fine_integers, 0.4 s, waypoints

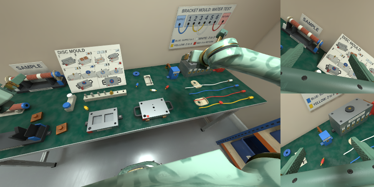R 529 -389 292, 76 -31 -56, -39 -92 -1, 110. L 504 434 297, 95 21 -21, 27 -90 34, 110. Base. Head -12 51. Camera 151 -16 560, 62 -13 -78, -21 -98 0
52905,-38897,29180,25797,-5351,13665,11000,50385,43426,29744,22812,6709,19186,11000,0,0,0,-2077,8889

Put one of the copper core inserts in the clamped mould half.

52900,-38893,29157,25803,-5348,13665,11000,47474,41674,21357,28740,5599,14676,11000,-1,2,0,-2069,8891
